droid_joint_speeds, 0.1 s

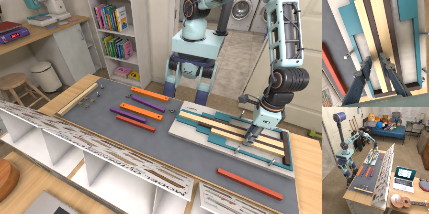R joints -53 58 -19 77 22 48 117, 478 392 72, 0 0 -100, -100 0 0, 28. Torso joints 427. Base. Camera 951 230 610, -64 -31 -71, -42 91 -1

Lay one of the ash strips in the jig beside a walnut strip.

[0.03, -0.18, -0.01, 0.22, -0.01, -0.04, -0.09, 0.75, 0.000, 0.000, 0.000, 0.00]
